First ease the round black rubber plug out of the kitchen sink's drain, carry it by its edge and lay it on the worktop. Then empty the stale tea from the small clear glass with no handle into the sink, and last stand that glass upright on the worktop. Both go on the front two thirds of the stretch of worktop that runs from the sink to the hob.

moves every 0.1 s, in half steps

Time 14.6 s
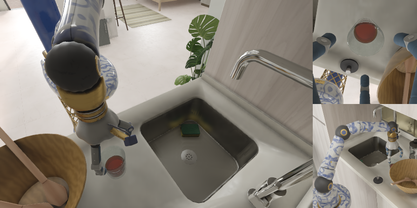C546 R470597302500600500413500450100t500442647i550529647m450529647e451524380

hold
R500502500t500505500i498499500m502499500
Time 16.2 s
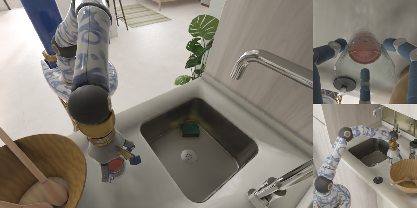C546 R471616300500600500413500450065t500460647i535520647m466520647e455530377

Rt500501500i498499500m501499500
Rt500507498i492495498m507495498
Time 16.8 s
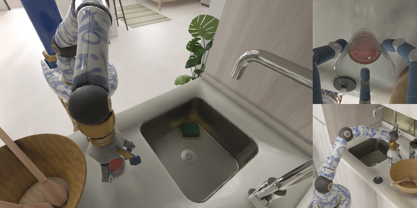C546 R471616300500600500413500450062t500461646i533520646m467519646e455530377

Rm516490495
hold
R500496500
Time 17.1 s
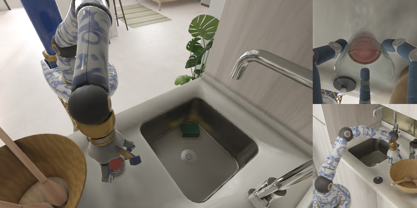C546 R471616300500600500413500450062t500461646i533520646m467519646e455530377

Re504502504
hold
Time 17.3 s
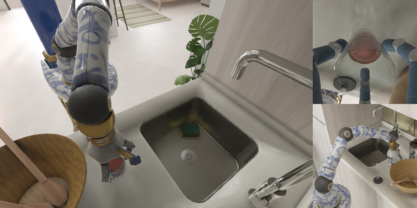C546 R470616300500600500413500450062t500461646i533520646m467519646e456530377

hold
R500478502
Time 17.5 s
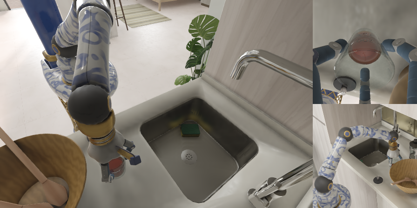C546 R471616300500600500413500450062t500461646i533520646m467519646e456531377

R506460504500498498500
R526460512496486496500
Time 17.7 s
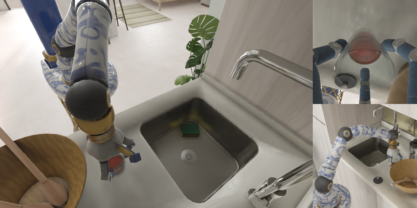C546 R471612301500600500414500450062t500461646i533520646m467519646e455529378

R548470520492474496500
R560484529490468496500
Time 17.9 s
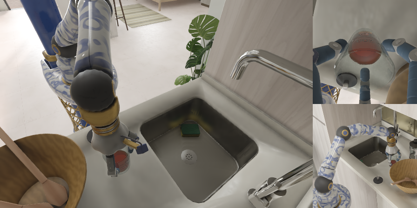C546 R476609302502600497419500442062t500461646i533520646m467519646e455527381

R566492531490466494500i484489495
R564498529490466492500
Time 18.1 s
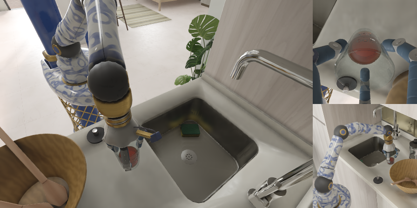C546 R483608305504600494427499432062t500461646i533519646m467519646e456526384

R564498529490466492500
R562498529488466494500
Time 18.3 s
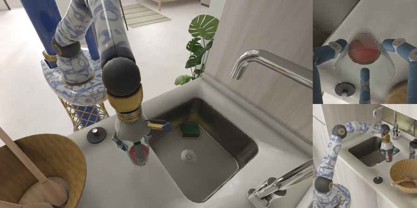C546 R490608308508599491436498423062t500461646i533519646m467519646e456524387

R562498529488466494500
R562498529490466492500e508498522
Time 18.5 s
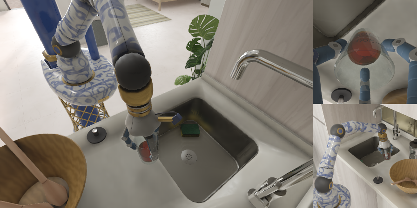C546 R497609311511599487446495416062t500461646i533519646m467519646e457524389

R562498529490466492500e508500518
R562498527490466494500
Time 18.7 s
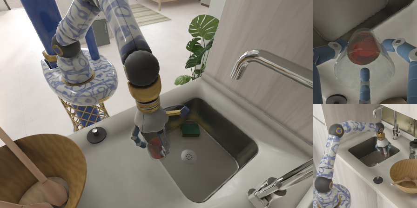C546 R504609313515598486457493410062t500461646i533519646m467519646e458524391

R564498529488464492500
R564498529488464492500
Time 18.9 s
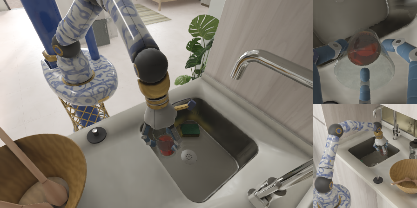C546 R511609316520597484470490405062t500461646i533519646m467519646e458524393

R564498529488466492500
R572508531488470488500
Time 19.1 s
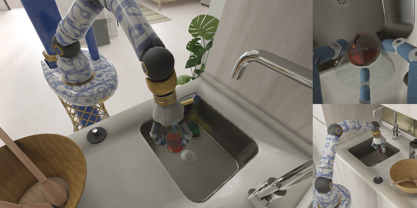C546 R518609319524595482482487403062t500461646i533519646m467519646e459524394

R578520531484474482500
R578534531482482476500
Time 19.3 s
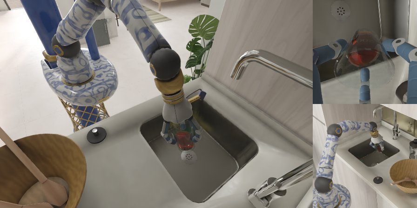C546 R527611322531593480490482402062t500461646i533519646m467519646e460525394

R576546529480488472500
R572554525480494468500
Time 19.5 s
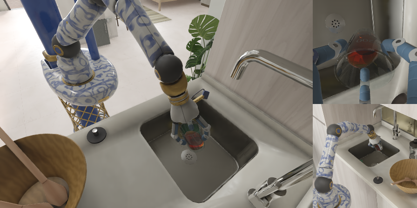C546 R536616325541588475493476403062t500461646i533519646m467519646e461525395

R568558523482500466500
R554554518484502468500
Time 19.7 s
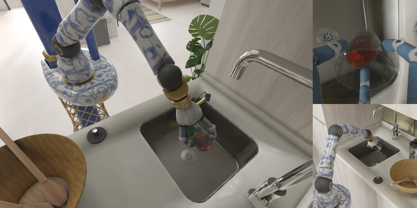C546 R544622327551580470491470405062t500461646i533519646m467519646e461527392

R542550516484502472500i485488495
R526544510484500474500
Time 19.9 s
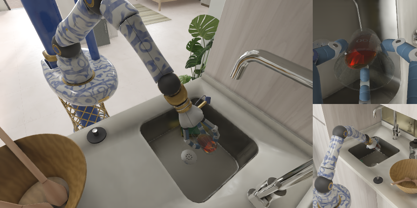C546 R549628328559573465487465407062t500461646i533519646m467519646e459530383

R516532506484500472500e445554362
R510518500484500468500
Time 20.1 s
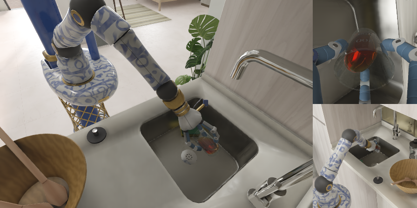C546 R551632329565565460484460410062t500461646i534519646m467519646e453535369

R504512504486500468500
R498506502488500472500
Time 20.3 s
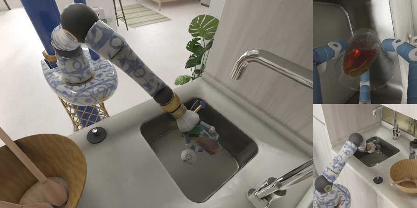C546 R552633329571555456479457412062t500461646i534519646m467519646e450541361

R494500502490498476500
R494494502490498478500
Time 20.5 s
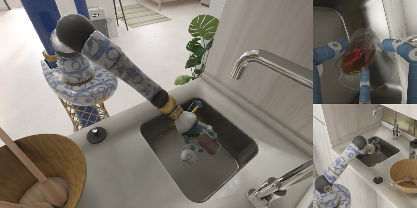C546 R552632329576547455476456414062t500461646i534519646m467519646e447545356

R494492502488500480500
R496488502490500482500
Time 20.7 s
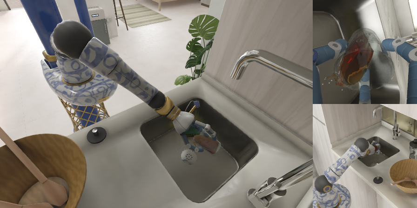C546 R551631329579539453472454416062t500461646i534519646m467519646e446548354

R496482502490500482500
R494478502490500482500
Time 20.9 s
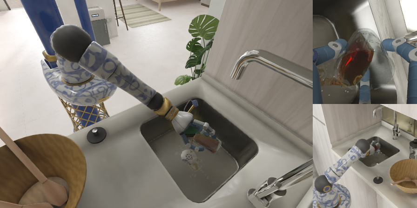C546 R551629330581532451469453417062t500461646i534519646m467519646e445550352

R494476502490500482500
R496472502490500482500
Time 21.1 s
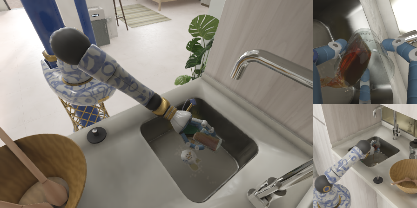C546 R551627330583525450466452419062t500461646i534519646m467519646e444551351

R496470504490500482500
R494466504490500482500
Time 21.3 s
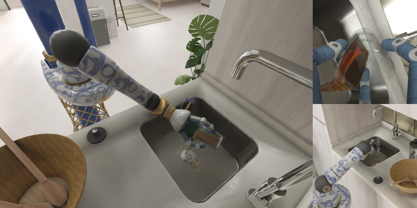C546 R550623330585518450463451421062t500461646i534519646m467519646e444552351

R494462502488500482500
R494460502488500480500
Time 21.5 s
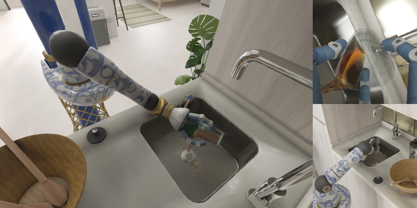C546 R550619331585510449460450423062t500461646i534519646m467519646e443552350

R494456504488500478500
R492450504486500478500e492508492
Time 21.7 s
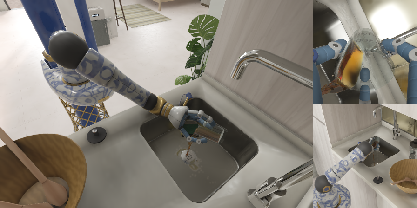C546 R549614331586501449456450425061t500461646i534519646m467519646e443552350

R492444504486500476500
R492444504486500476500
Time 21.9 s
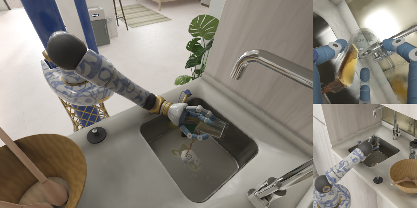C546 R548608331586491449452450428061t500461646i534519646m467519646e442553349

R494450504488500480500
R496466504492500486500
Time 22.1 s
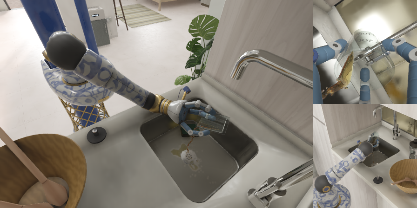C546 R548602332585483450448451430061t500461646i534519646m467519646e442553349

R498484502496500492500
R500496500
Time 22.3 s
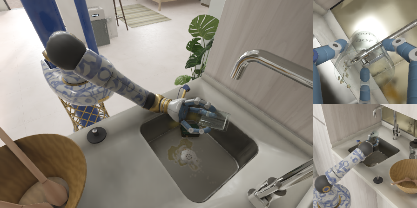C546 R547600332584479450447451431061t500461646i534519646m467519646e442553349

hold
hold
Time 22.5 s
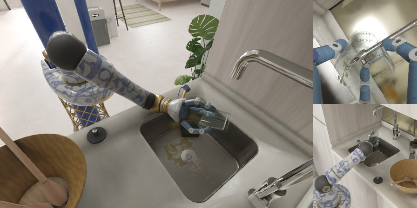C546 R547600332584479450447451431061t500461646i534519646m467519646e442553349

hold
hold
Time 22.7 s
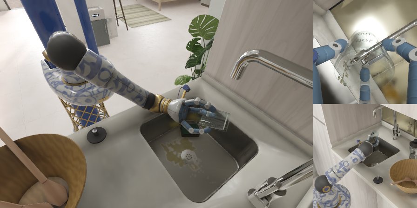C546 R547600332584479450447451431061t500461646i534519646m467519646e442553349

R502498500504500508500
R504498498510500516500m515489495
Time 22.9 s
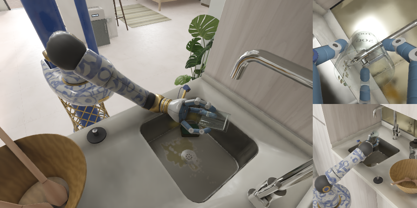C546 R548601332584482450448451430061t500461646i534519646m467519646e441552349

R506496496514500524500
R508496494516500530500
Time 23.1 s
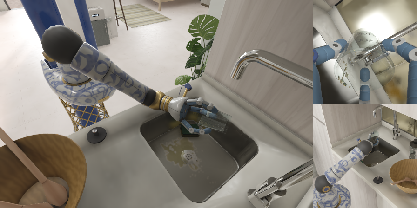C546 R548601331585491449452450428062t500461646i534519646m467519646e440547350

R508496496518500532500
R508496496520500532500
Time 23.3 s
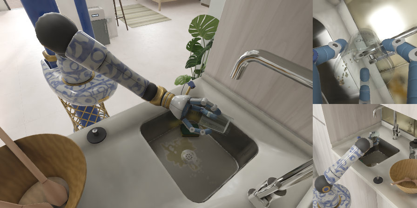C546 R549601331586505449458450425062t500461646i533519646m467519646e438541353

R502496494520502532500
R494496490522504532500
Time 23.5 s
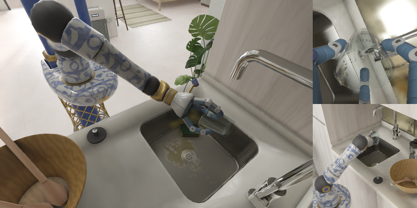C546 R550601330584518449463451421062t500461646i533519646m467519646e437535356

R480496488524508528500
R466496484526512524500
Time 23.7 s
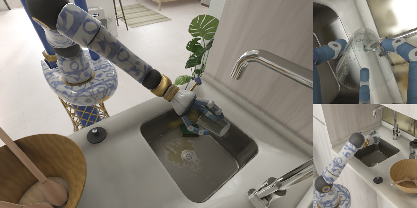C546 R548602329580532449466455418062t500461646i533519646m467519646e435529361

R454494482528516520500
R446494480528520518500
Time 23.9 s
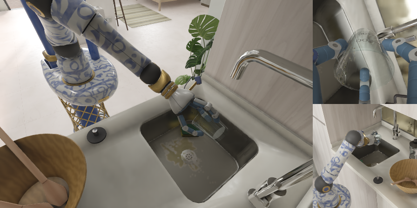C546 R543601327575543449464461415062t500461646i533519646m467519646e433523365

R442496477526522516500
R444498477526522516500
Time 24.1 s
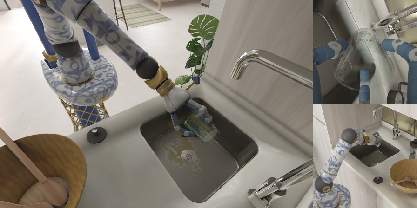C546 R536601325568552448460467415062t500461646i533519646m467519646e431518371

R446498478526522516500
R448496480524520516500e505468560
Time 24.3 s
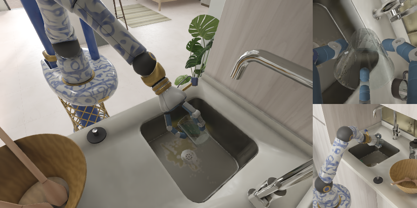C546 R530602322560561449455473415062t500461646i533519646m467519646e431514377

R450494480522518514500e498478536
R452496480520518514500e480492500
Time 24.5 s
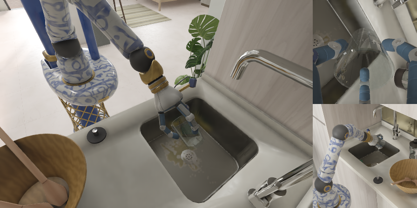C546 R525601321554568450451478416062t500461646i533519646m467519646e431511381

R450500478522520514500
R444504477526520516500
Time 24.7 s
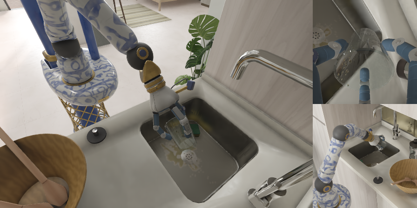C546 R519601318547574452445482418062t500461646i533519646m467519646e428511379

R438504475528520516500
R436506475528520516500
